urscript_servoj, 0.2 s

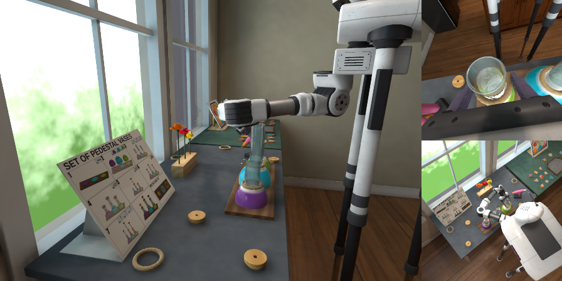R joints -47 86 96 112 -130 -94 -80, 531 -117 950, -71 -18 -68, -24 97 0, 80. Torso joints 679. Base. Camera 232 1028 1255, 42 -87 -26, -90 -44 0
servoj([-0.8132, 1.5039, 1.6746, 1.9617, -2.2754, -1.6454, -1.4010])
rq_move(69)
set_torso([0.679])
set_base([0.000, 0.000, 0.0000])

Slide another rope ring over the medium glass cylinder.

servoj([-0.8064, 1.4626, 1.7584, 1.9387, -2.1984, -1.6000, -1.3537])
rq_move(82)
set_torso([0.678])
